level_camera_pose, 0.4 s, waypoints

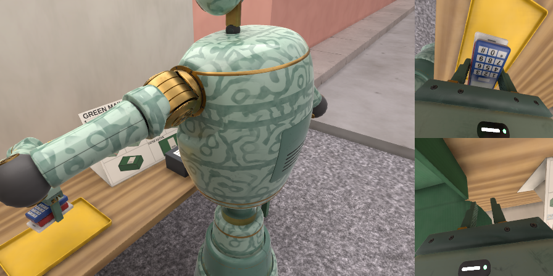R 59 647 1303, -52 75 41, -61 1 -79, 30. L -473 645 638, -1 100 0, -87 -1 50, 57. Base. Camera 764, -1 53 85, 100 2 0
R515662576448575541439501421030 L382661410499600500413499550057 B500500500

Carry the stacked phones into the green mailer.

L382661410499600500413499550048 B498495500
